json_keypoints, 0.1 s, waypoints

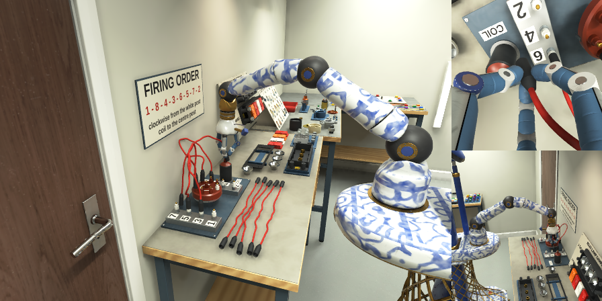R 656 -148 167, 6 -1 -100, 79 61 5, 10, tips 0 -13 145, 13 7 146, -11 6 146. Base. Camera 271 894 623, 32 -87 -37, -94 -34 -3
{"arm": {"points": [648.7, -146.8, 287.0, 644.2, -156.7, 166.6, 668.1, -138.3, 167.9], "thumb": [0.0, -12.7, 144.9], "index": [12.7, 6.8, 145.5], "middle": [-10.6, 6.0, 145.6]}, "base": [0.0, 0.0, 0.000]}

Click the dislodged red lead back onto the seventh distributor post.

{"arm": {"points": [626.7, -146.9, 338.3, 607.3, -163.2, 218.6, 646.4, -136.0, 218.0], "thumb": [0.0, 13.7, 126.9], "index": [-22.3, -12.7, 115.5], "middle": [23.5, -13.6, 114.3]}, "base": [0.1, 0.1, 0.001]}
